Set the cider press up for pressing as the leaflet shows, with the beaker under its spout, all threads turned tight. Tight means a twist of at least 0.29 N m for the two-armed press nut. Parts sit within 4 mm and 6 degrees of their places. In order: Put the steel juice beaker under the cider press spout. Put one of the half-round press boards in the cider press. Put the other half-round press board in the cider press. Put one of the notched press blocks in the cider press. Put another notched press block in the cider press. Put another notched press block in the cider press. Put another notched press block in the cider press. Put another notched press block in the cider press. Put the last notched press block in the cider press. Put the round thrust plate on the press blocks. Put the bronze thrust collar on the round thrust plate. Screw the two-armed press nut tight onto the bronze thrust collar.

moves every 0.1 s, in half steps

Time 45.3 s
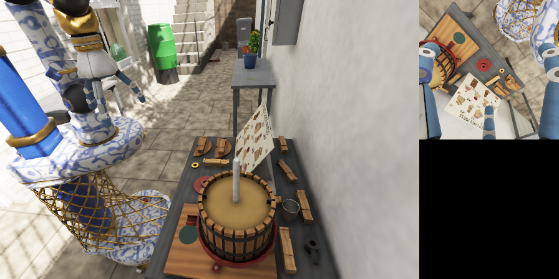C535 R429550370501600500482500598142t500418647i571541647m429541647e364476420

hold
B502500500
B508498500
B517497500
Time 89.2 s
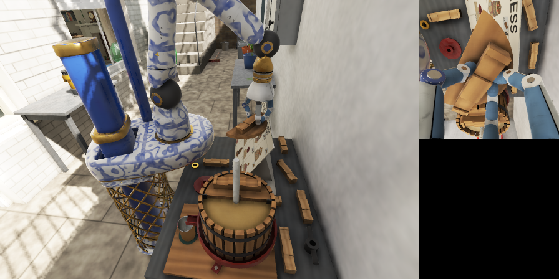C535 R536584399498600504567504426020t500471646i506511642m493511642e470477410

R505436388499532502500
R501438386498534504500t500534481i501478494m501477492
R497442385498532504500
R494446383498532504500
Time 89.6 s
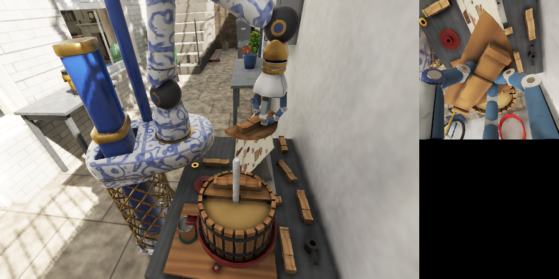C535 R536571375497600505547506412020t500471646i506511642m493511642e469477406

R490450381498532504500
R488454380498530504500
R483460377498528504500
R479468377498528504500
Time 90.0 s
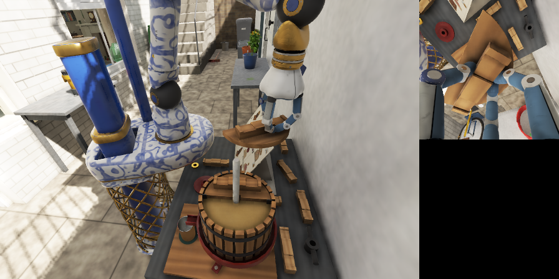C535 R533561349496600506527506404020t500471646i507511642m493511642e474480397

R471478378499528502500e521524441
R466490380499526502500e516528437
R459510390497524501500
R457530407496522503500
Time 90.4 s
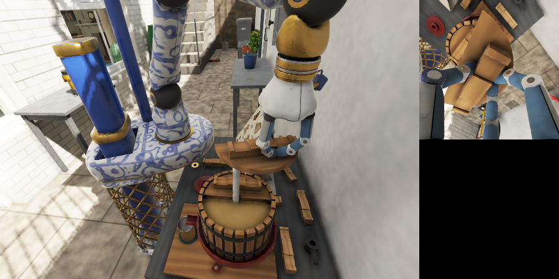C535 R526559323496600506507507400020t500471646i507511642m493511642e478486384

R457550434498518504500
R459568457499516502500
R463588484497518501500
R464602504497518501500
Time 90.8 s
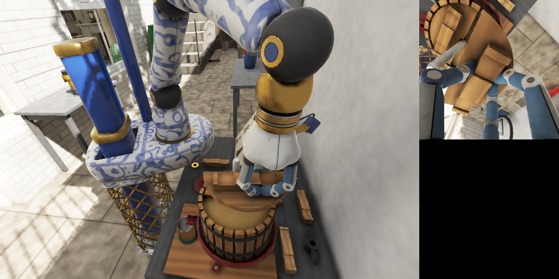C535 R517574313496600506493506400020t500471646i507511642m493511642e479489377

R472602520499516502500
R480592526499512502500
R489572521499506502500
R496550513
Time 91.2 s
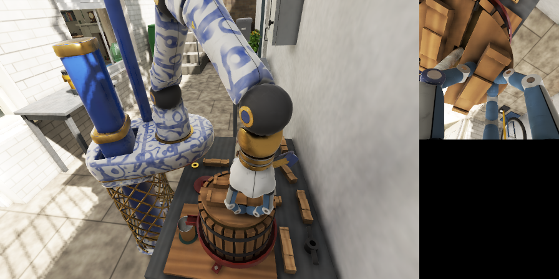C535 R512594317495600506484505401020t500471646i507511642m493511642e481491376

R497524505
R499506502
hold
hold
R501498503
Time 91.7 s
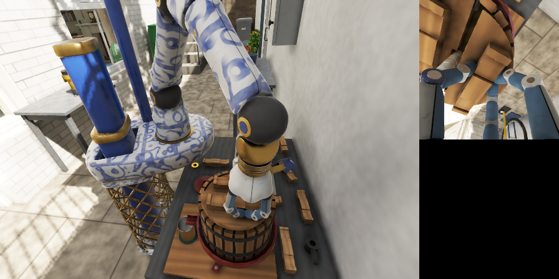C535 R512597318495600506484505401020t500471646i507511642m493511642e482491375

R501500507497500496500
R501502512496500496500
R502502514495500497500
R503502513496500498500
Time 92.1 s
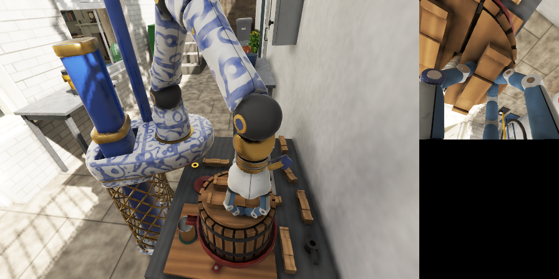C535 R512598320497600503484503401020t500471646i507511642m493511642e481490378

R502504505
R500508500
R500510500
R500510500
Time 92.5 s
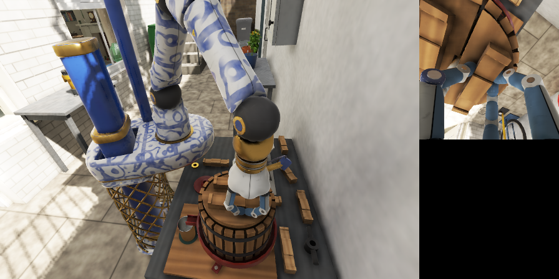C535 R512600320498600503484502401020t500471646i507511642m493511642e481490378

R500510500
R500510500
R499510502
R499510502
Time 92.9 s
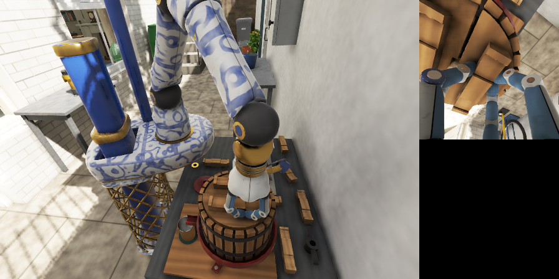C535 R512602321498600503484502401020t500471646i507511642m493511642e482491377

R500510500
R502510501
R501510503
R499510502
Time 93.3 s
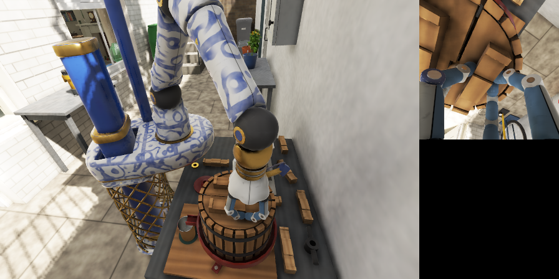C535 R513605321498600503484502401020t500471646i507511642m493511642e482491376

R500510500
R500498500
hold
hold
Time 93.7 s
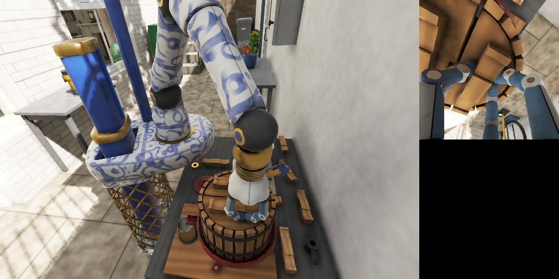C535 R512605321498600503484502401020t500471646i507511642m493511642e483492376

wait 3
R500500500t500531484i499482495m503481494
Rt500515494i499493498m502493497
Rt500499500i501500500m499500500
Ri501500500m499500500
Rt500498500i502500500m498500500
Rt500499500i503500500m498500500
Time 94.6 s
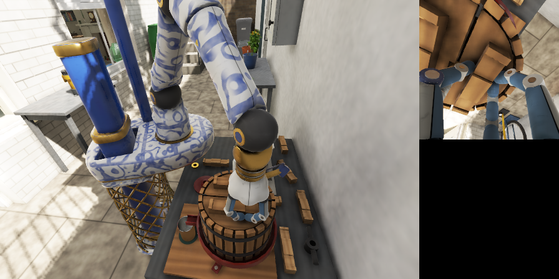C535 R512605321498600503484502401024t500468647i508512642m492512642e483492376

Rt500498499i504501500m497501500
Rt500498499m496501500
Rt500498500i503501501
Rt500500501i501500500m498500500
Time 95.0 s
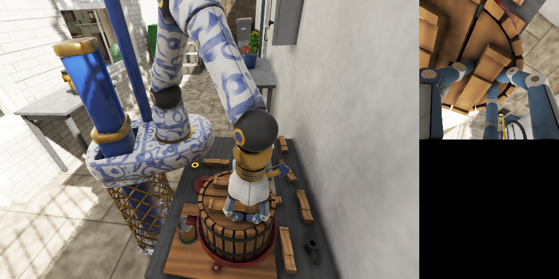C535 R512605321497600503484502401030t500466646i511513642m488513642e483492376

Ri502501501m498501501
R500498500t500495500i515506503m485506503
R500496500t500495500i518505504m483505504
R500488500t500497500i517504503m484504503
R499478502i510502502m490502502
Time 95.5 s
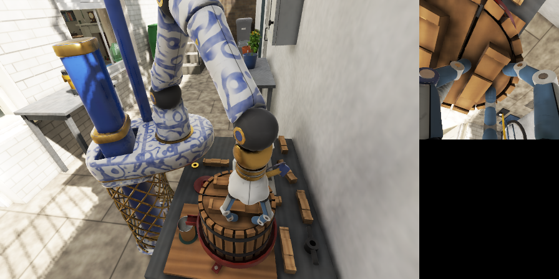C535 R512604321498600503484502401051t500462647i526517646m474517646e482491376

R499466502i505501501
R502454501
R513448511i502500500m498500500
R529448523m498500500
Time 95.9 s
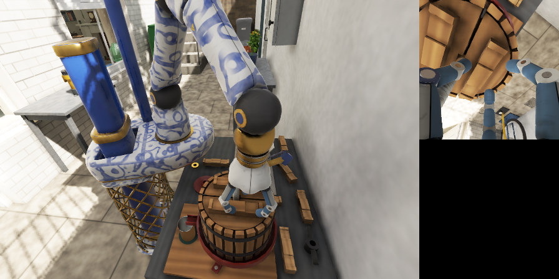C535 R513595322498600503484502401057t500463647i531518647m469518646e480488380

R554456540t500498500i503501500m497501500
R574466553
R589486563500500500500
R596506568
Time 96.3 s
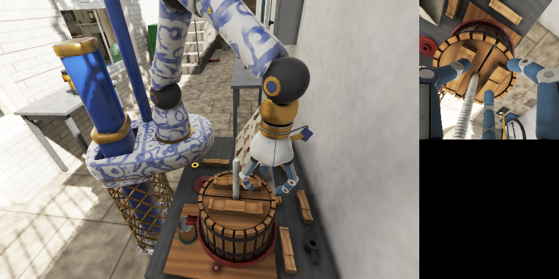C535 R528588332498600502484502401061t500461647i533519647m466519646e483487386

R595532570
R589552567
R576570563
R561584562499500497500
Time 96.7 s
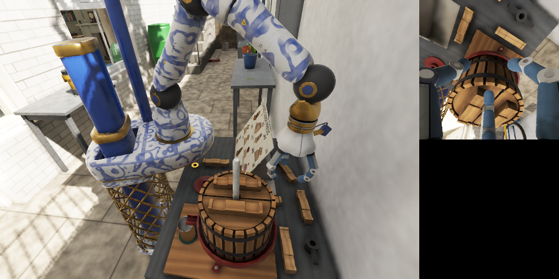C535 R547598347497600503484502401062t500461647i534519647m466519646e494491388

R544596560
R529604557499500497500e547536496
R514610552497500496500e546538494
R501612547
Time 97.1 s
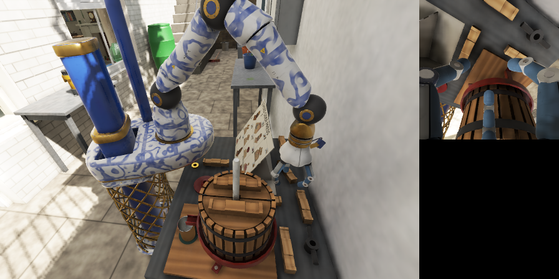C535 R554621359498600502484501401062t500461647i534519647m466519646e505500388

R488614546
R481614542500500496500
R478604536498500495500
R477590529
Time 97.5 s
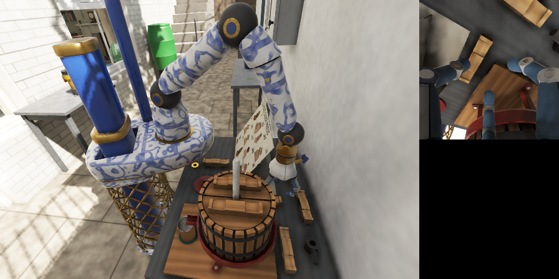C535 R551645368500600501484501401062t500461647i534519647m466519646e515510387

R482572518
R488554510
R496532504
hold
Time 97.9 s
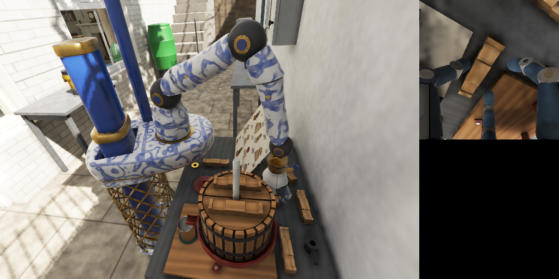C535 R548657371500600500484500401062t500461647i534519647m466519646e520518386

hold
hold
R498520499
R498540499
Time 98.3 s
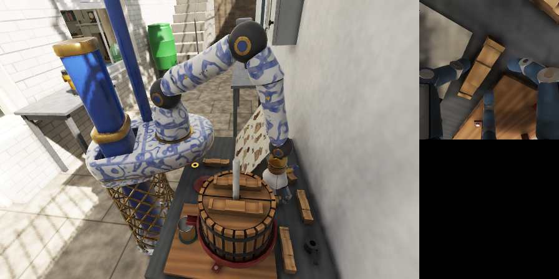C535 R548659371500600500484500401062t500461647i534519647m466519646e521519385

R499546497
R501540498
R500524500
R500508500
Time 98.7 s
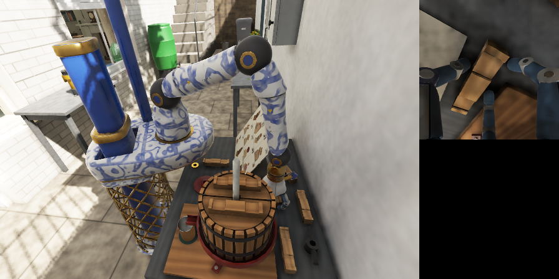C535 R548667370500600500484500401062t500461647i534519647m466519646e524526383

hold
Rt500503500i498499500m502499500
Rt500509500i493496500m507496500
Rt500512500i490494500m510494500
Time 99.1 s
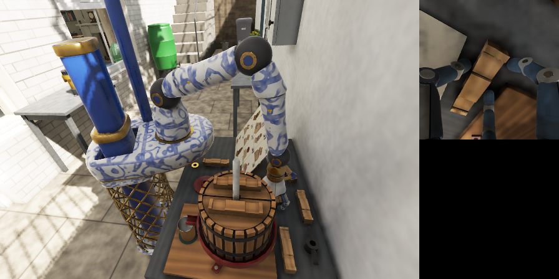C535 R548667370500600500484500401058t500464647i532518647m468518646e524526383

Rt500512500i490494500m510494500
Rt500498500i489494500m510494500
Rt500502499i497498499m502499499
Rt500511495i490493495m510494495
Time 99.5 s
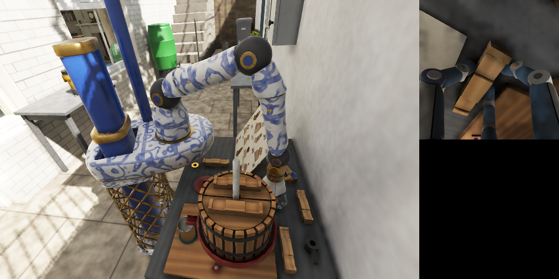C535 R548667370500600500484500401039t500468647i522513647m478513647e524526383

Rt500523491i484489490m517489490
Rt500527488i477485485m524484485
Ri481484488m519484488
Rt500527488i487483491m512483491
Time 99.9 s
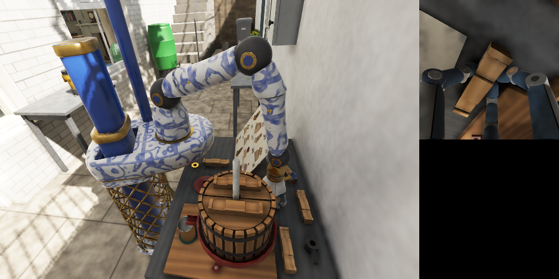C535 R548667370500600500484500401023t500473646i509513641m491513641e524526383

Rt500525489i487485491m513486491
Ri489486491m511486491
R500496500
R500478500
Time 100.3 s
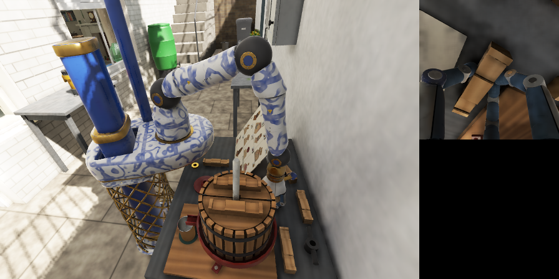C535 R548667370500600500484500401021t500473646i506513641m493513641e524526383

R500456500i491485491m509485491
R499430497500506500500
R498410495502514501500
R501390489500524500500
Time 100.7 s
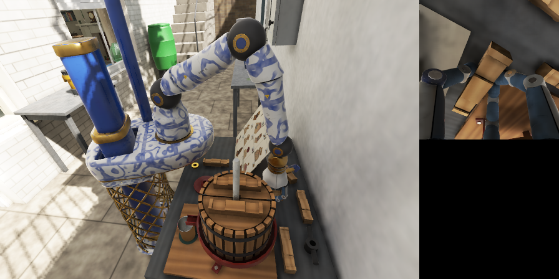C535 R548653370501600500479500402021t500473646i506513641m493513641e518515386

R499378484500530500500i492484492e442416527
R494374481502534501500
R487374476502536501500
R485374472502536501500m508484492
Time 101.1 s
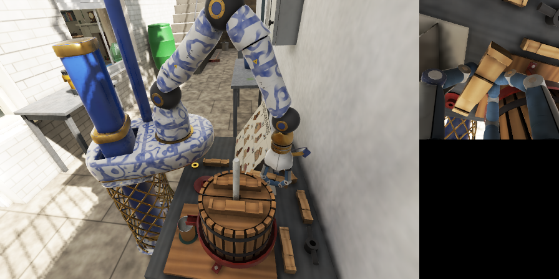C535 R547626366502600501456501410021t500473646i506513641m493513641e505497392

R480374468500538500500
R471378463500542500500
R466380461502544501500i493483491m508483491
R459384457502546501500
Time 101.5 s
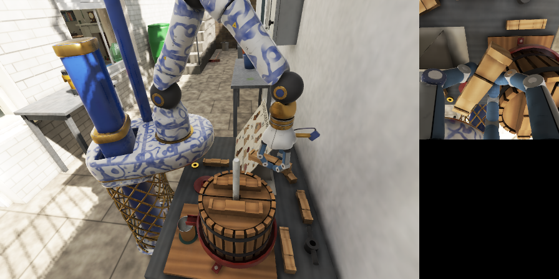C535 R541600359503600501432503427021t500472646i506512641m493512641e490486399

R452388453502546501500
R442394451502546501500
R435400447502546501500
R427408445502544501500
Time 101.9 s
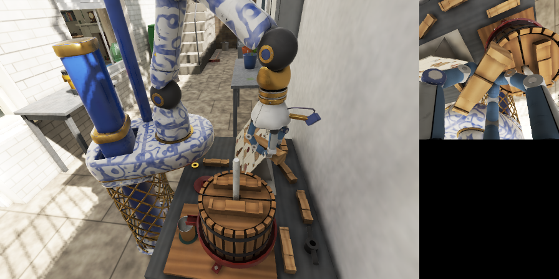C535 R530577349504600501412504453021t500472646i506512641m493512641e476480402

R419416444504544502500
R407430440504542500500t500526488i494482492m507483492
R400448441502540501500
R403474447502534501500
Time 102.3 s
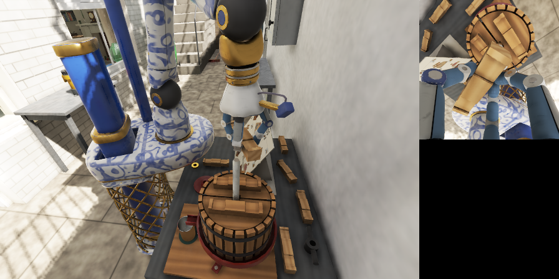C535 R510562337505600502402506482021t500472646i507512641m493512641e466477403

R413500454502530501500
R429530467502524501500
R446552478502522501500
R468578488501522503500
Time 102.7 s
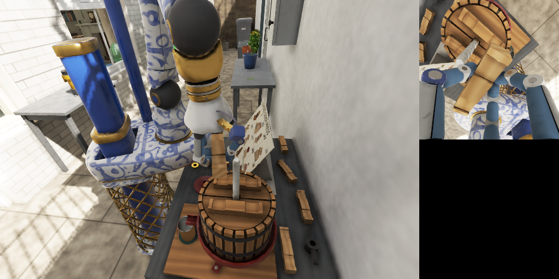C535 R495567329506600503400506501021t500472646i507512641m493512641e465478401

R486596497501524503500
R501598507500518500500e528512471
R511588510500510500500e526512470
R511570510500504500500i495482492m506482492e526512475
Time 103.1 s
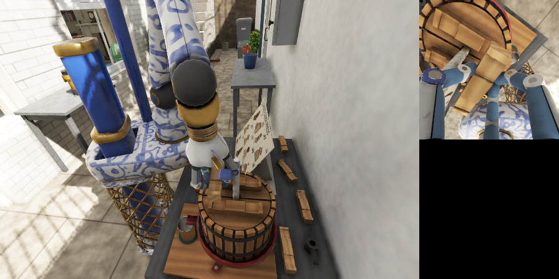C535 R494587330506600503401505515021t500472646i507512641m493512641e472480394

R510552507
R504526504
hold
hold
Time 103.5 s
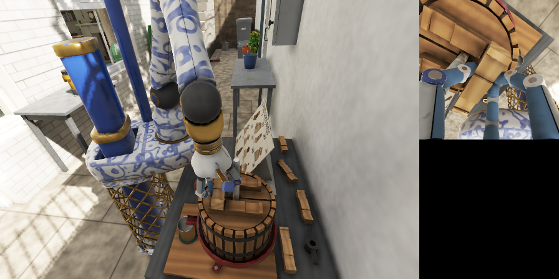C535 R495595331506600503401505515021t500472646i507512641m493512641e475482392

hold
R500500500
R501502498498500499500i496482493m505482493
R500504496497500496500
R499508497
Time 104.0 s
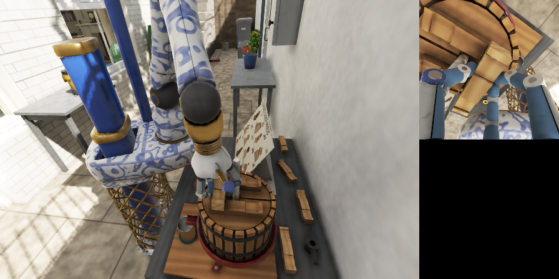C535 R495595330507600501401506515021t500472646i507512641m493512641e475482392

R498516499
R500518500
R502514501
R500510500
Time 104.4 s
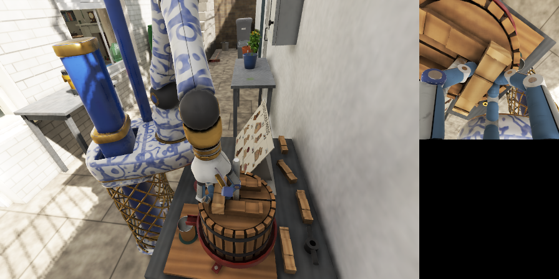C535 R495598330507600501401507515021t500472646i507512641m493512641e476483390

R500508500
Ri497481493m504482493
R500502500
hold
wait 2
